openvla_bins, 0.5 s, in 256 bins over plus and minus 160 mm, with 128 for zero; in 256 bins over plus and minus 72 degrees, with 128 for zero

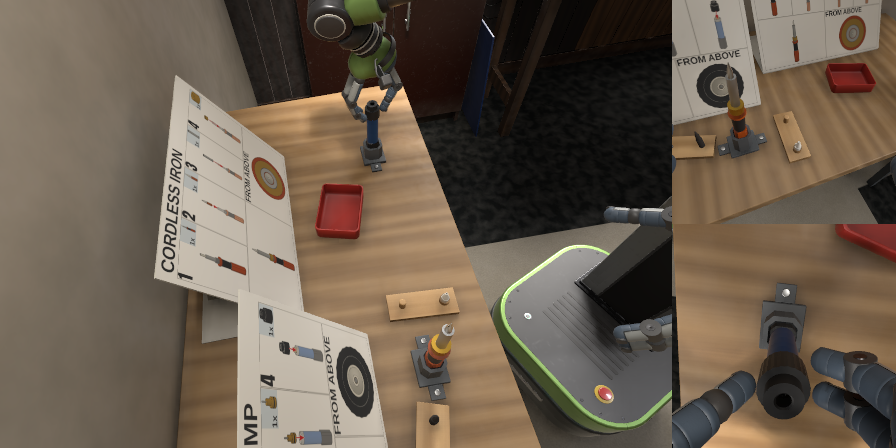R 75 -240 794, 8 55 83, -94 33 -13, 34, tips 0 -26 146, 12 25 147, -12 24 147. L 308 50 405, -73 16 66, 27 -82 50, 126, tips 0 75 145, 12 -74 147, -12 -74 147. Camera 682, -9 -54 -84

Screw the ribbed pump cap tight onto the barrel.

127 127 128 118 71 39 68 128 128 128 128 128 128 128 128 128 128 128 128 128 128 128 255 128 128 128 128 128 128 128 128 128
